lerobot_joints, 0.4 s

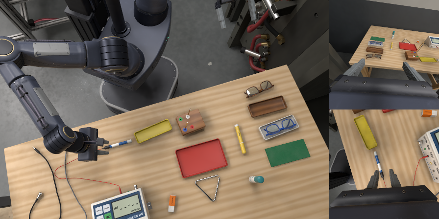R joints -26 -56 -70 113 -48 69 -63, 146 -518 88, 36 14 -92, 41 -91 2, 30. L joints -5 3 0 126 70 27 70, 445 77 241, 56 -68 -47, -76 -64 2, 110. Torso joints 453. Camera 396 -542 1022, -10 25 -96, 93 36 0
{"right_j1.pos": -25.8, "right_j2.pos": -56.2, "right_j3.pos": -69.6, "right_j4.pos": 113.0, "right_j5.pos": -48.1, "right_j6.pos": 69.4, "right_j7.pos": -62.7, "right_grip.pos": 27, "left_j1.pos": -5.1, "left_j2.pos": 3.0, "left_j3.pos": -0.1, "left_j4.pos": 125.7, "left_j5.pos": 70.4, "left_j6.pos": 27.1, "left_j7.pos": 70.3, "left_grip.pos": 100, "t1.pos": 453.0}

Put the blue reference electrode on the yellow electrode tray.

{"right_j1.pos": -29.2, "right_j2.pos": -57.3, "right_j3.pos": -71.5, "right_j4.pos": 112.3, "right_j5.pos": -49.3, "right_j6.pos": 74.4, "right_j7.pos": -72.0, "right_grip.pos": 30, "left_j1.pos": -5.1, "left_j2.pos": 3.0, "left_j3.pos": -0.1, "left_j4.pos": 125.7, "left_j5.pos": 70.4, "left_j6.pos": 27.1, "left_j7.pos": 70.2, "left_grip.pos": 100, "t1.pos": 453.1}
